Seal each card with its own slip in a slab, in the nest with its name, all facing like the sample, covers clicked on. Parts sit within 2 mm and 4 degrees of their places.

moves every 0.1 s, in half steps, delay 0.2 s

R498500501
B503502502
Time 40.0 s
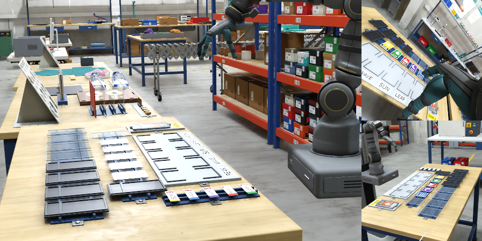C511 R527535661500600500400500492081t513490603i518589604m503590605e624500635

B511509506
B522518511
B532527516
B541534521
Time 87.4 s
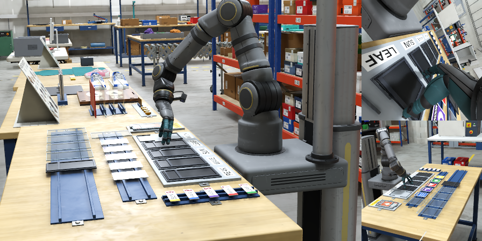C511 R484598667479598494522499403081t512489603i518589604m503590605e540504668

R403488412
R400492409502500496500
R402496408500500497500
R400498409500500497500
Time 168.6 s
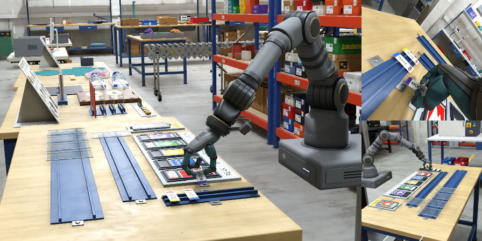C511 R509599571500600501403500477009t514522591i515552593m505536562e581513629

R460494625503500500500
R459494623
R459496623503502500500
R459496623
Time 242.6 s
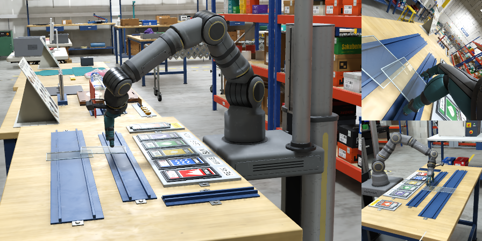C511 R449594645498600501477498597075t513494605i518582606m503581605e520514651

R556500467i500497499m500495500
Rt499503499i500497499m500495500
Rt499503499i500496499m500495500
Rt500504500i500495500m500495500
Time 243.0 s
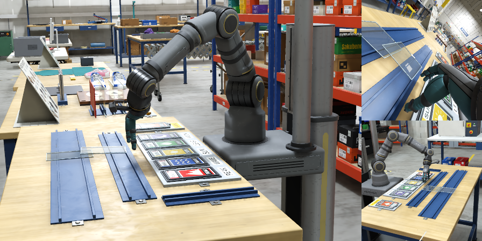C511 R463594636498600501477498597068t513498605i518580605m504576605e528510652

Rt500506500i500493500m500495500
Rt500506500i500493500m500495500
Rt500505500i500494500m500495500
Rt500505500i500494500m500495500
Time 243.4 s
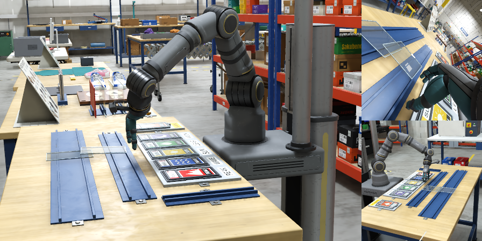C511 R463594636498600501477498597057t513503604i518574605m504570605e528510652

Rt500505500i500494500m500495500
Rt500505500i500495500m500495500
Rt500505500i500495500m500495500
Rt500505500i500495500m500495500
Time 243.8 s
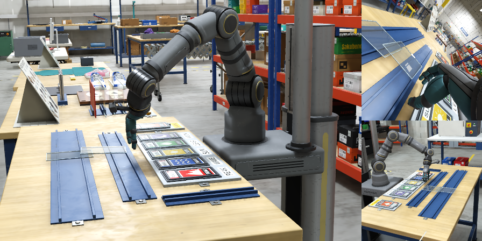C511 R463594636498600501477498597044t513509604i517567605m504564605e528510652

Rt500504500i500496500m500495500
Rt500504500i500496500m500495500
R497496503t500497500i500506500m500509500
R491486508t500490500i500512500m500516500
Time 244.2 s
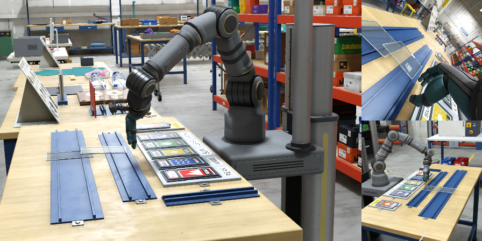C511 R463594636498600501477498597033t513514604i517562605m504558605e528510652

R478478514500502500500t500485500i500518500m500521500
R457474527500504500500t500482500i500518500m500519500
R436482539500506500500t500483499i500515500m500518500
R415492552500508500500i500511499
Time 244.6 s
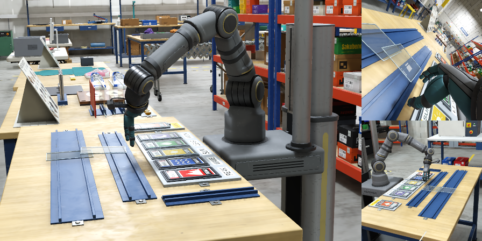C511 R461592637498600501478498598058t513504605i518575605m504575606e528510652

R408504556500508500500
R417516551500508500500t500498499
R435526541498506501500
R457530527498504501500
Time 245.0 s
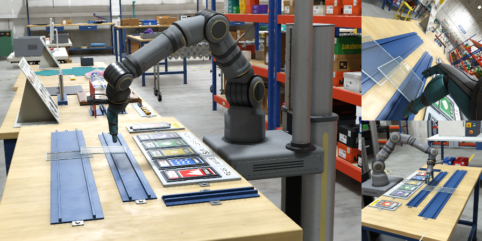C511 R447591646499600501483498598081t513490604i518589604m504589606e521513652

R476528515
R490518506500502500500
hold
hold
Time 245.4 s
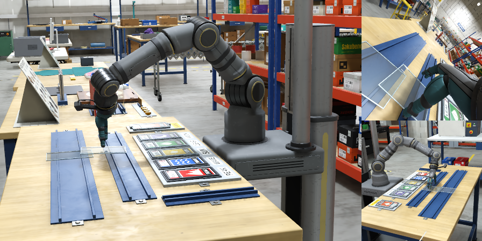C511 R440596650499600501485499599081t512490603i518589604m504590606e515518651

hold
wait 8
R501512502498500504500
R503522503495500507500
R501528502495500507500
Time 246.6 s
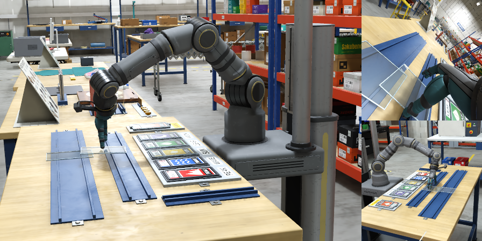C511 R440596650498600501486499599081t512490603i518589604m504590606e514519650

R501524502
R498520501
R498516501
R498510501
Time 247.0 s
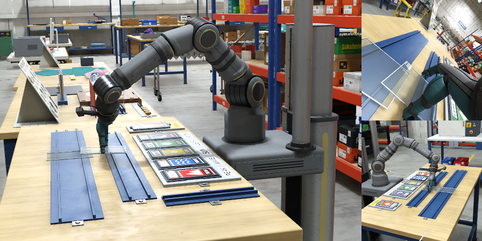C511 R440601650495600499486500599081t512490603i518589604m504590606e514519650

hold
hold
Rt500508502i500497501m500497500
Rt500510502i500495501m500495500
Ri500495501
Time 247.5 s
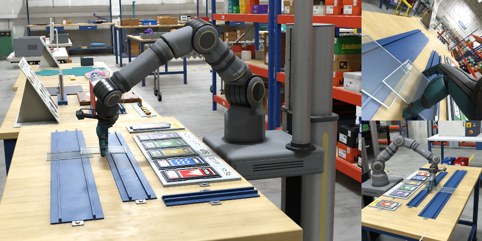C511 R440602650495600499486500599081t512490603i518589604m504590606e514519649

Rt500502501i500501500m500496500
Ri500501500m500496500
Rt500504501m500501500
Rt500509502i500497501m500501500
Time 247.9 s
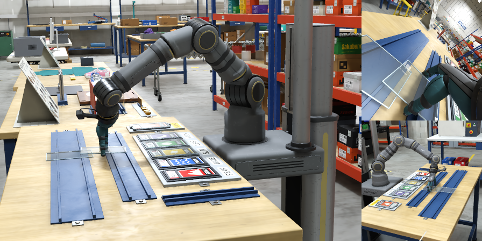C511 R440602650495600499486500599081t512493604i518587605m504585605e514519649

Rt500508501
Rt500506501i500496501m500498500
hold
hold
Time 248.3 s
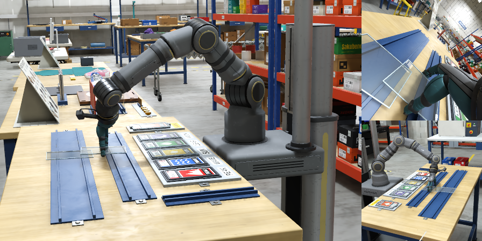C511 R440602650495600499486500599081t512494604i518588605m504587605e514519649

hold
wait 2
R500492500
R500484500
R504466499
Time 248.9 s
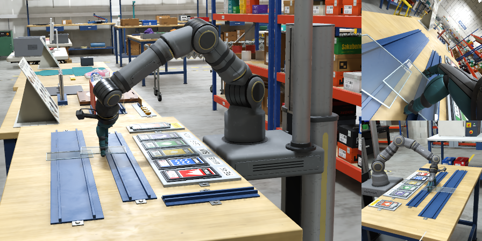C511 R440602650495600499486500599080t512494604i518587605m504586605e514519649

R513456494
R540456479502498499500
R568464462
R593476446502496499500
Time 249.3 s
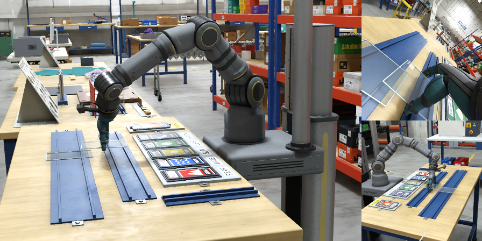C511 R441597649495600499485500599080t512494604i518587605m504586605e515517650

R608484438502496499500
R615492435502494499500
R617496433
R615500435502496496500
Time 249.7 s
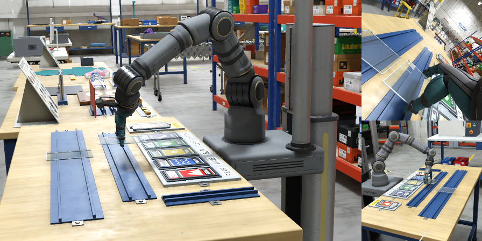C511 R457593640495600500483500599080t512494604i518587605m504586605e525511652

R614504433502496496500
R614508436502496496500
R611512436500496497500
R598516445500496497500
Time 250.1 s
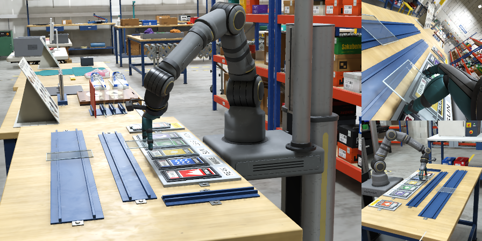C511 R478593628496600501480499598080t512494604i518587605m504586605e533508652

R581518453
R558522469502498499500
R535522480
R516516491
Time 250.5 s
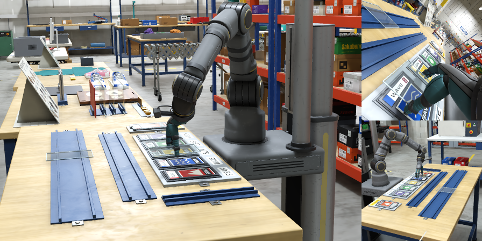C511 R495596618497600501478499598080t512494604i518587605m504586605e538507651

hold
R500502500499500498500
R498500501
hold
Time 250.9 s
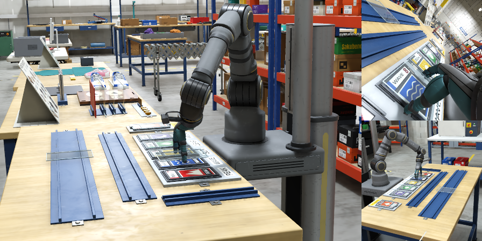C511 R498598616497600501478498597080t512494604i518587605m504586605e539509648

hold
hold
R498498504
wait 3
R496508501500500494500
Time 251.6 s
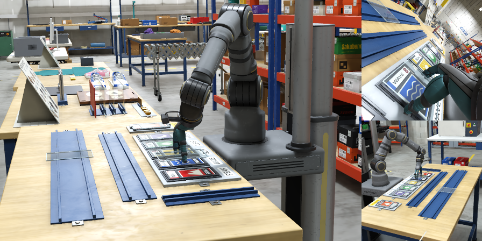C511 R498598616497600501478498597080t512494604i518587605m504586605e539508649

R494514500501500489500t500504501
R494516500i500498501
R497512500t500503501
R498508501
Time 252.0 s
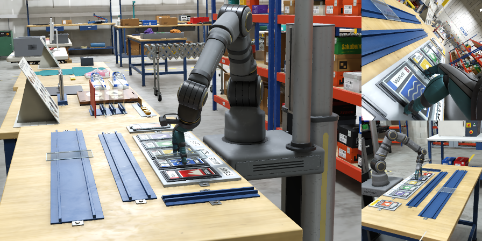C511 R498600616501600502477499597080t512494604i518587605m504586605e538509648

R500506503t500503500i500498500m500499500
R498504501t500501500i500499500
R498504501t500501500i500501500m500501500
R498502501t500500501i500503499m500502500
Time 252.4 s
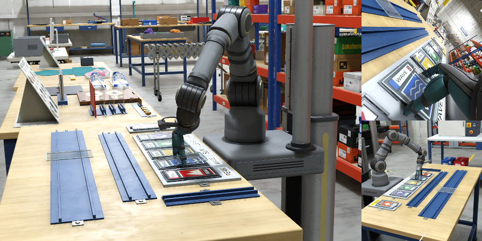C511 R498602616502600502477499597081t512493604i518587605m504586605e537510646

Rt500499500i500504499m500503500
R500498503t500498500m500503500
hold
Rt500498499
